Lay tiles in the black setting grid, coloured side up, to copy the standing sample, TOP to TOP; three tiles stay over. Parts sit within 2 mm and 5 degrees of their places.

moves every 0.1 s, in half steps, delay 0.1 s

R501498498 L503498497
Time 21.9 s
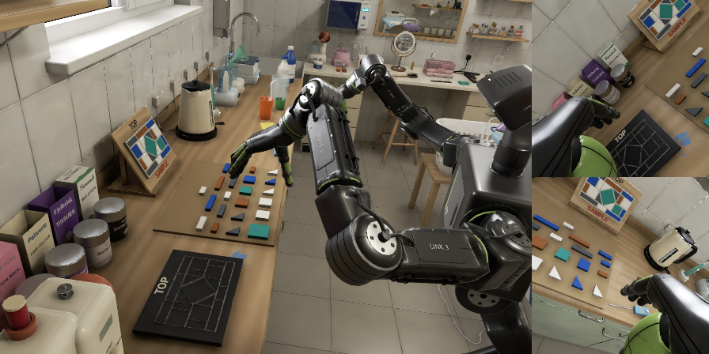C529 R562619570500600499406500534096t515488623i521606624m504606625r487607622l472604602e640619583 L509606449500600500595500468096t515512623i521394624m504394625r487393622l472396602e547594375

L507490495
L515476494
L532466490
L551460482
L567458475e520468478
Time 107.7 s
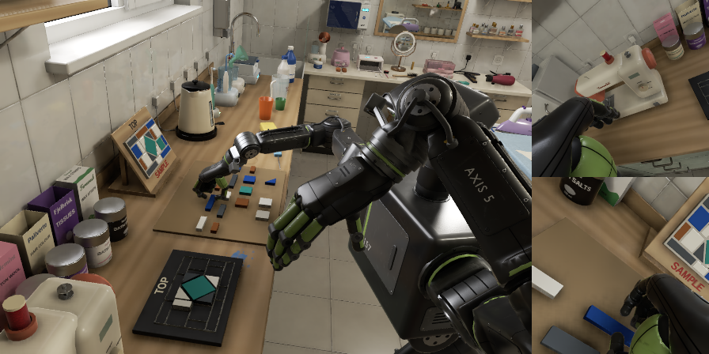C529 R472674529502600501401502513011t517528607i518566608m506544574r490541565l478539559e567620553 L526584362500600500598500521096t515512623i521394624m504394625r487393622l472396602e577570303

hold
hold
hold
R499496494
hold
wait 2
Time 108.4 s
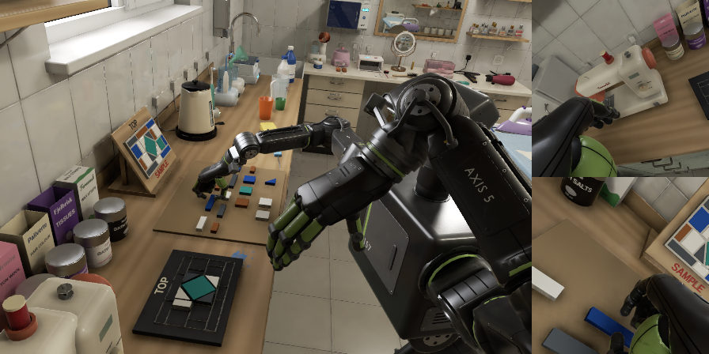C529 R472674528502600502401502513011t517528607i518566608m506544574r490541565l478539559e566620553 L526584362500600500598500521096t515512623i521394624m504394625r487393622l472396602e577570303

R501512498
R503522500499500502500
R501514498
hold
R501498498
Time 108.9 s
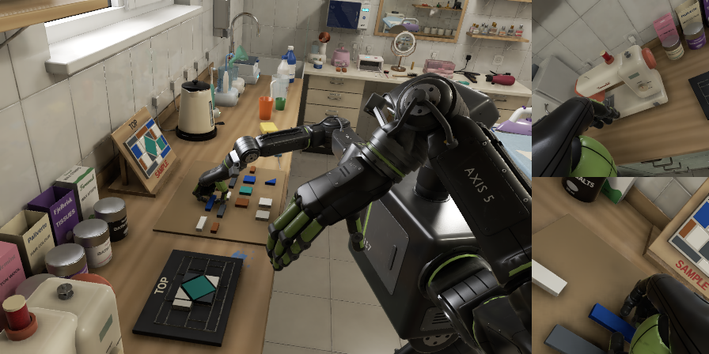C529 R472678528501600501401501513011t517528607i518566608m506544574r490541565l478539559e566620553 L526584362500600500598500521096t515512623i521394624m504394625r487393622l472396602e577570303

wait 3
Rt500505500i500495500
hold
Ri500494500
Ri501494500
Rt500498499i500498499
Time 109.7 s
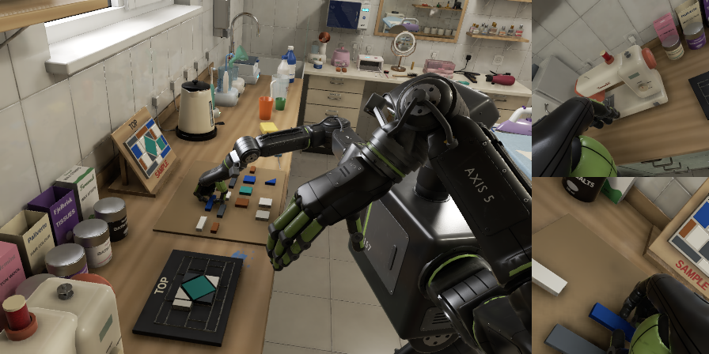C529 R472678528501600501401501513006t517532607i518562609m506544574r490541565l478539559e566620553 L526584362500600500598500521096t515512623i521394624m504394625r487393622l472396602e577570303

Rt501501498i501496497m500500498r500500499l501500499
Rm500500497r500500497l501500498
Rt501505498i501496498m500500497l500500497
Ri501495498m500500497r500500497
Rt500505498i501494497m500500497r500500497l500500498
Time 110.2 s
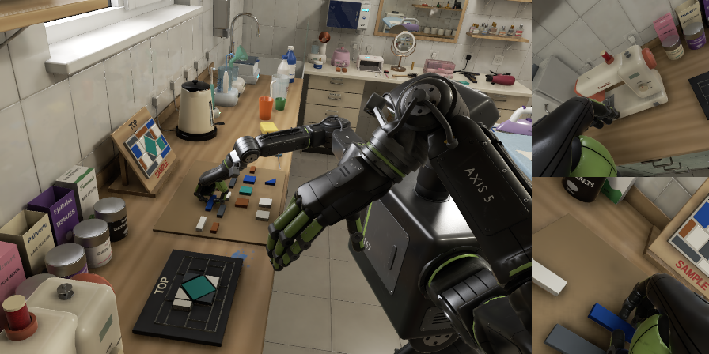C529 R472678528501600501401501513005t518532606i518560608m506544571r490541563l479539557e566620553 L527584362500600500598500521096t515512623i521394624m504394625r487393622l472396602e577570303

Ri501493497m500500497l500501498
Rt500506497m500500497r499501498
Ri501492496m500500497r499501498l500501498
R501494496t500507497i501491496r500501498l500501498
R502484491t501508496i502491495m500501498r500501498
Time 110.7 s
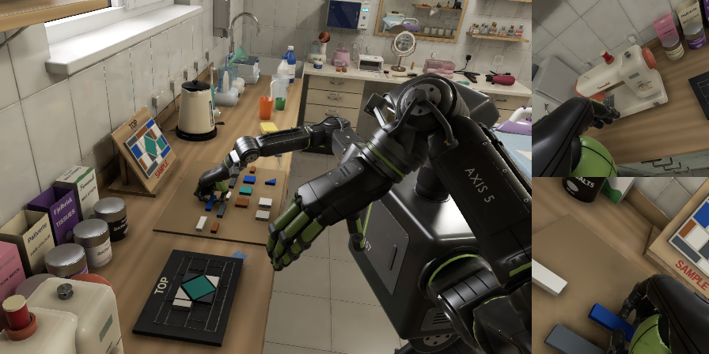C529 R472677528501600501401501513005t518532606i518560609m506544567r490541559l478541554e566620553 L527584362500600500598500521096t515512623i521394624m504394625r487393622l472396602e577570303

R505472478
R510468459i502490495m500501498r500501498l500500498
R515468437
R520472418
R525476406
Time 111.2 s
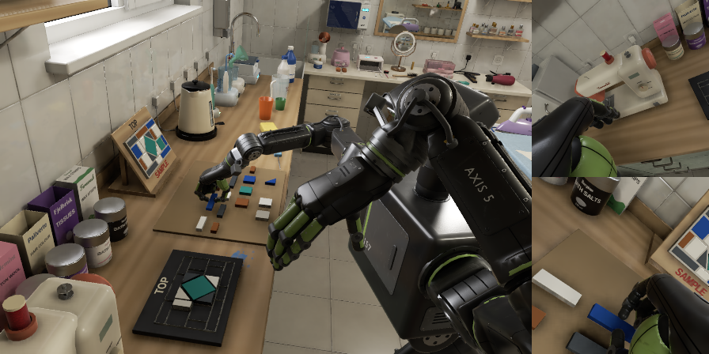C529 R474671520501600501401501513006t518532607i518560609m506545564r490543557l478541551e565619553 L526584362500600500598500521096t515512623i521394624m504394625r487393622l472396602e577570303

R527482401
R525486399
R526488398
R526492398498500499500e423460474
R526494398e411452464
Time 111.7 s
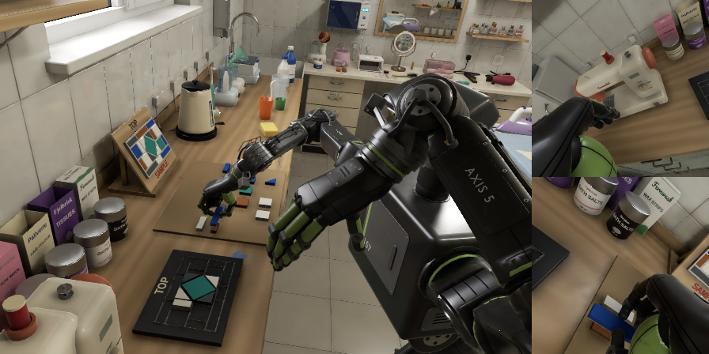C529 R480667493500600501401500513006t518532607i518560609m506545563r490543556l478541551e551613550 L526584362500600500598500521096t515512623i521394624m504394625r487393622l472396602e577570303

R526496398e403450452
R528502399e398454435
R525502402e399460421
R525506406498502499500e406468416
R523510415e419480416
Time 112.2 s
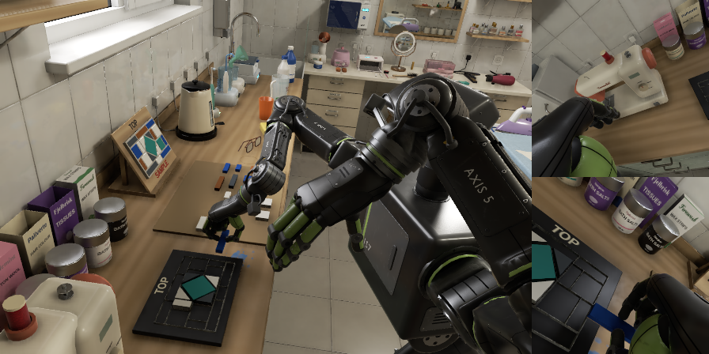C529 R486666465499600501401499513006t518532607i518560609m506545563r490543556l478541551e524600535 L526584361500600500598499521096t515512623i521394624m504394625r487393622l472396602e577570303

R518512430e437490423
R515514450e456498443
R511516470e472504464
R506512487
R504506495
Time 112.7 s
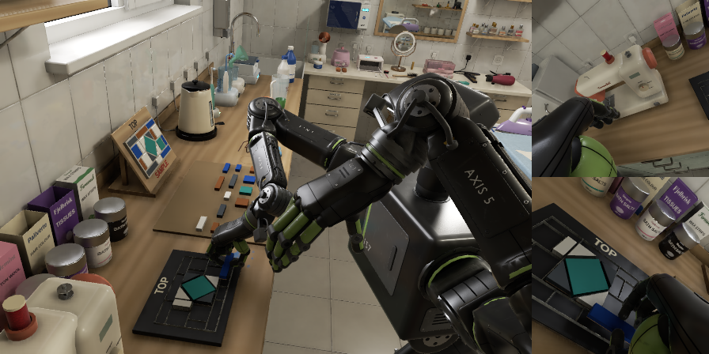C529 R490670447499600500401499514006t518532607i518560609m506545563r490543556l478541551e508598517 L526584361500600500598499521096t515512623i521394624m504394625r487393622l472396602e577570303

hold
hold
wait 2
R500498503
R502498504
R502498504
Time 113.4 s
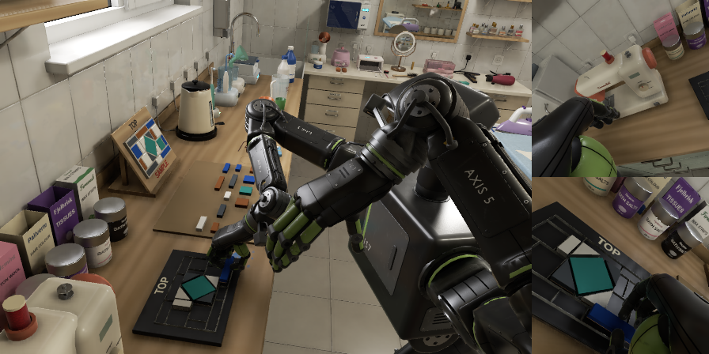C529 R490671447499600500401499514006t518532607i518560609m506545563r490543556l478541551e508599516 L526584361500600500598499521096t515512623i521394624m504394625r487393622l472396602e577570303

hold
hold
hold
R503504500496498502500
R503510500493494502500
R503514503
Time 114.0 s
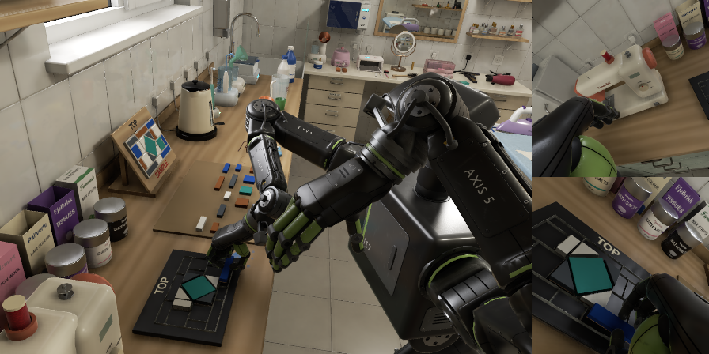C529 R490672447499600499401499513006t518532607i518560609m506545563r490543556l478541551e508599517 L526584361500600500598499521096t515512623i521394624m504394625r487393622l472396602e577570303

R502512501
R500506500
hold
hold
hold
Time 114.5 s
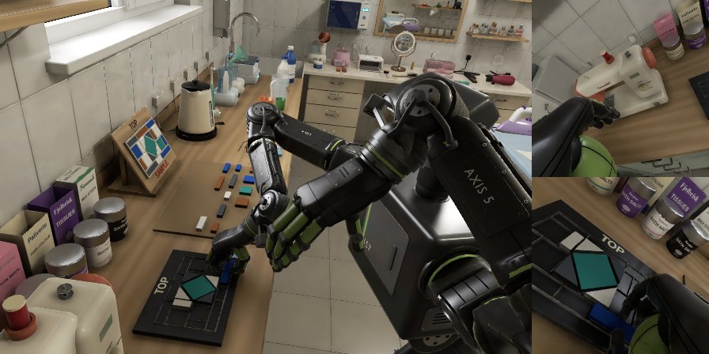C529 R490675447498600497401499511006t518532607i518560609m506545563r490543556l478541551e508601518 L526584361500600500598499521096t515512623i521394624m504394625r487393622l472396602e577570303

Rt499506497i501492495m500500499
Rt500502499i501497499m500500499
Rt500499500i500501500m500500501
Rt500496500i500503500m500500501
Rt500496501i499504500
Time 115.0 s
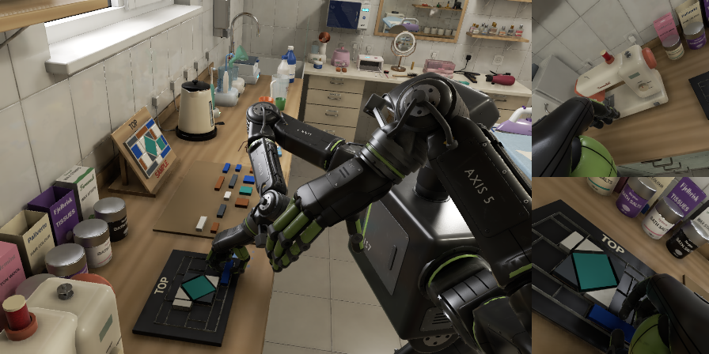C529 R490675447498600497401499511006t518532607i518560609m506545563r490543556l478541551e508601518 L526584361500600500598499521096t515512623i521394624m504394625r487393622l472396602e577570303

Rt500499500i499504500m500499503r500498502l501499502
Ri500502499m500499507r500499504l501498505
Rm500499507r500499503l500499504
Rm500500506r500499506l500499503
Rm500500504
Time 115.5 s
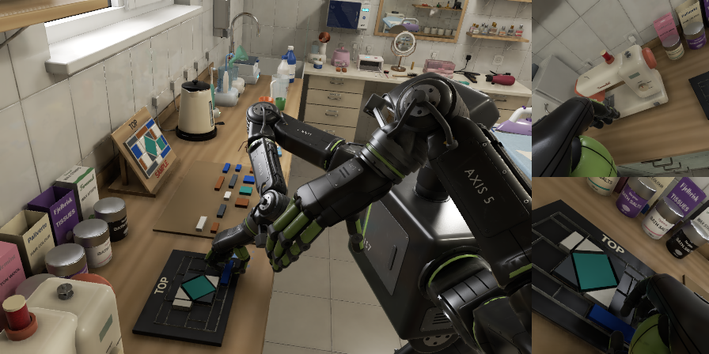C529 R490675447498600497401499511010t518530607i518565608m506544571r490541560l478540555e509601518 L526584361500600500598499521096t515512623i521394624m504394625r487393622l472396602e577570303

Rr500499505l501500502
Rt499499500i499501500r500500502
R503488500m500500501r500500502l500500502
R501478506l500500502
R494472529
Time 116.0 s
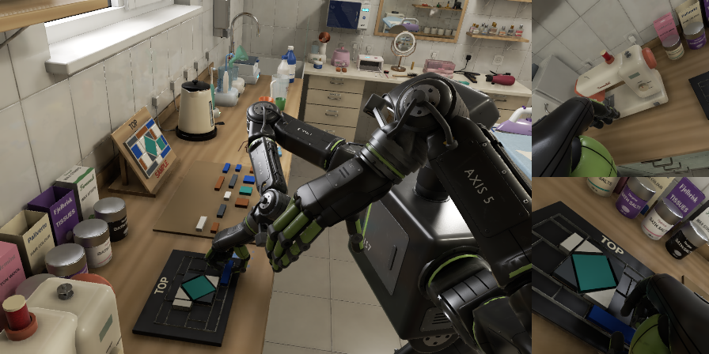C529 R490673447499600497401499511011t517529607i517566608m506544574r490540566l479539558e509601518 L526584361500600500598499521096t515512623i521394624m504394625r487393622l472396602e577570303

R486472558
R479478586l500500501e583504588
R475484603
R475488613502500501500
R474490621
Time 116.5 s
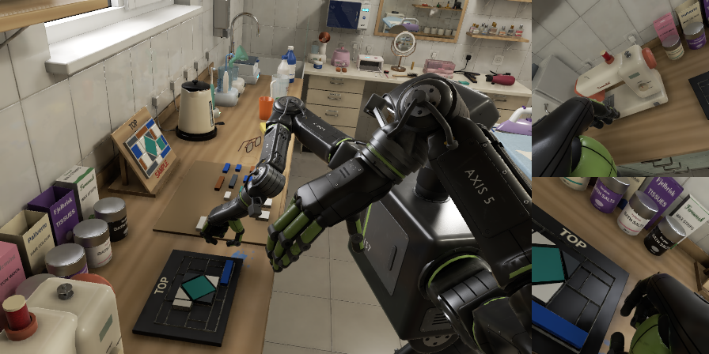C529 R485668468499600497401500512011t517529607i517566608m506544574r490540566l478539560e527602537 L526584361500600500598499521096t515512623i521394624m504394625r487393622l472396602e577570303

R476492622
R478496622503500500500
R480498623
R480498623
R483500623503502500500e573544508
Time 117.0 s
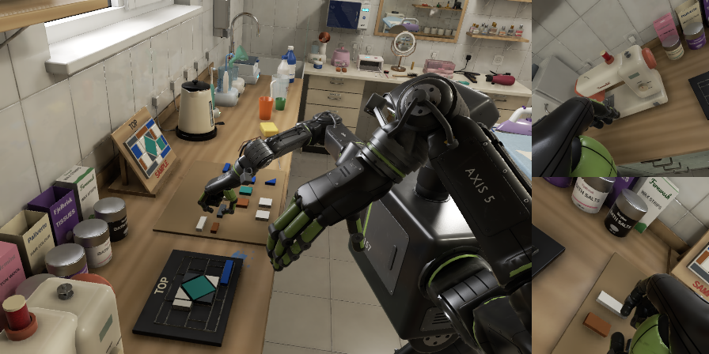C529 R479667503500600498401501512011t517529607i517566608m506544574r490540566l478539560e559616552 L527584362500600500598500521096t515512623i521394624m504394625r487393622l472396602e577570303

R484502624
R487504624504500501500
R490506623
R491508619e524512499
R494510611503502500500e514512499
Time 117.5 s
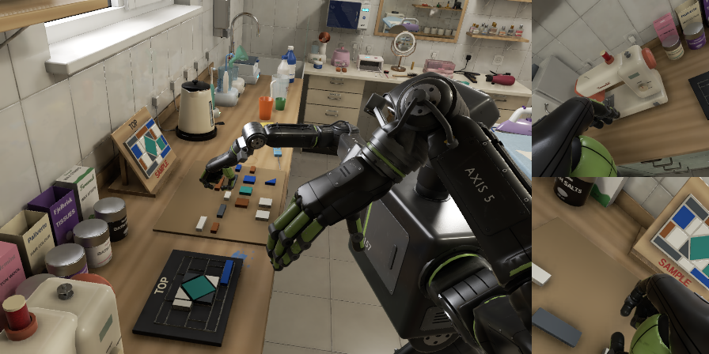C529 R476669537501600500401501512011t517529607i517566608m506544574r490540566l478539560e573624553 L527584362500600500598500521096t515512623i521394624m504394625r487393622l472396602e577570303

R497512593e506506499
R498514576503500500500e500500500
R500516551e500500500
R500514528e500500500
R500508513e500500500
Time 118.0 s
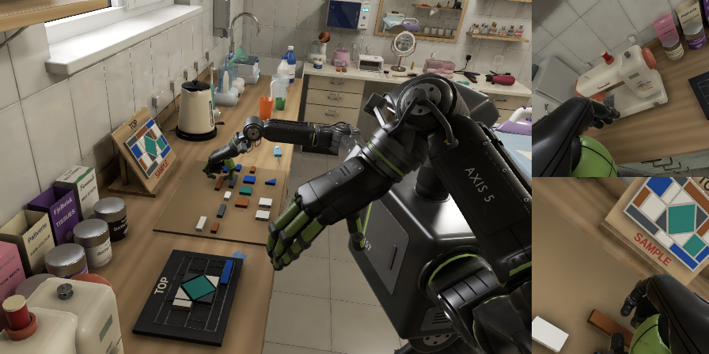C529 R476674559502600500401502512011t517529607i517566608m506544574r490540566l478539560e575626553 L527584362500600500598500521096t515512623i521394624m504394625r487393622l472396602e577570303

Re500500500
hold
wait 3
R499498494
hold
hold
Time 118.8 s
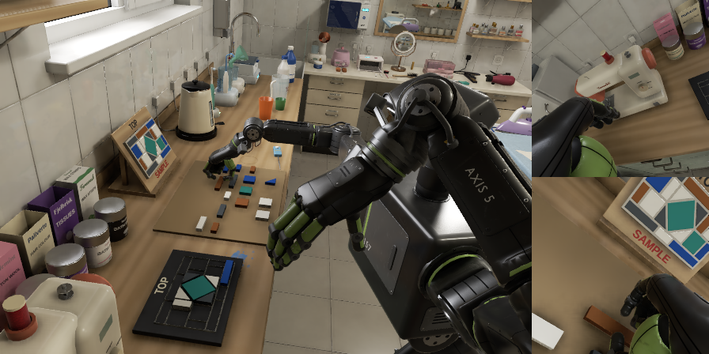C529 R476675560502600501401502513011t517529607i517566608m506544574r490540566l478539560e575626553 L527584362500600500598500521096t515512623i521394624m504394625r487393622l472396602e577570303

hold
R501510498
R501520498
R501514498500502500500
hold
